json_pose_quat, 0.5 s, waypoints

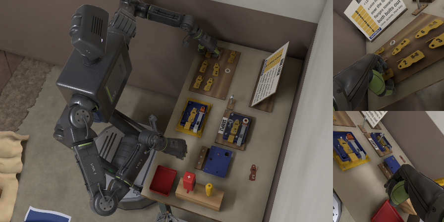R 375 -104 91, 0 -1 -100, 91 41 -1, 0, tips 21 44 80, 18 47 124, 6 44 74, -10 40 66, -22 39 60. L 341 473 7, 2 1 -100, -100 1 -2, 20, tips 17 -23 106, 17 -71 108, 6 -43 74, -10 -40 66, -21 -39 60. Base. Camera 669 -725 1755, -22 42 -88, 94 33 -7
{"right": {"position": [0.375, -0.104, 0.091], "rotation": [0.000, 0.544, 0.839, -0.004], "gripper": 0.000, "thumb": [0.021, 0.044, 0.080], "index": [0.018, 0.047, 0.124], "middle": [0.006, 0.044, 0.074], "ring": [-0.010, 0.040, 0.066], "little": [-0.022, 0.039, 0.060]}, "left": {"position": [0.341, 0.473, 0.007], "rotation": [0.011, -0.704, 0.710, -0.004], "gripper": 0.020, "thumb": [0.017, -0.023, 0.106], "index": [0.017, -0.071, 0.108], "middle": [0.006, -0.043, 0.074], "ring": [-0.010, -0.040, 0.066], "little": [-0.021, -0.039, 0.060]}, "base": [0.000, 0.000, 0.000]}

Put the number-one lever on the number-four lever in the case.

{"right": {"position": [0.374, -0.104, 0.091], "index": [0.018, 0.048, 0.125], "ring": [-0.010, 0.040, 0.067]}, "left": {"rotation": [0.013, -0.704, 0.710, -0.004], "gripper": 0.013, "thumb": [0.017, -0.027, 0.106], "index": [0.017, -0.068, 0.107]}}
